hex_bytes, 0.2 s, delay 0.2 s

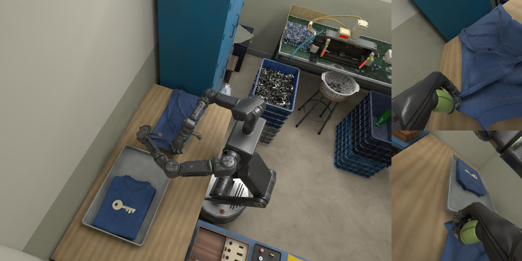R 36 1611 853, 0 100 0, -64 0 -77, 0, tips 15 44 122, 24 56 125, 4 58 125, -13 52 122, -28 53 109. L -183 1607 950, -1 100 -1, 1 -1 -100, 0, tips 14 -43 123, 16 -58 126, 4 -57 125, -13 -50 122, -28 -53 109. Base. Camera 2490, 8 84 53, 100 -9 0

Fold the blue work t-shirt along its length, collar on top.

8068087D5800800800FFF8008008008008008008008008008008008008008008007FD80D7D8800800800FFF800800800800800800800800800800800800800800800800800800
